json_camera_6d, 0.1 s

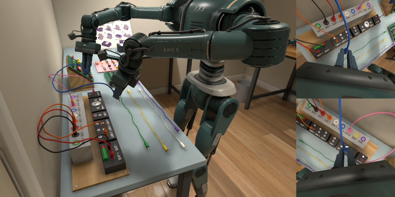R -287 -137 896, -14 98 17, -91 -19 37, 11. L -107 -17 678, -37 61 70, 37 -60 71, 11. Base. Camera 1365, 0 -88 -48
{"right": {"position": [-0.287, -0.137, 0.896], "rotation": [-0.393, 0.107, -0.914, -0.910, -0.191, 0.369], "gripper": 0.011}, "left": {"position": [-0.107, -0.017, 0.678], "rotation": [-0.854, -0.520, 0.003, 0.367, -0.599, 0.711], "gripper": 0.011}, "base": [0.000, 0.000, 0.000]}

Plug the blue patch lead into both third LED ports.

{"right": {"position": [-0.308, -0.112, 0.854], "rotation": [-0.441, -0.068, -0.895, -0.876, -0.186, 0.446], "gripper": 0.000}, "left": {"position": [-0.147, -0.033, 0.711], "rotation": [-0.806, -0.572, -0.153, 0.316, -0.634, 0.706], "gripper": 0.000}, "base": [0.000, 0.000, 0.000]}
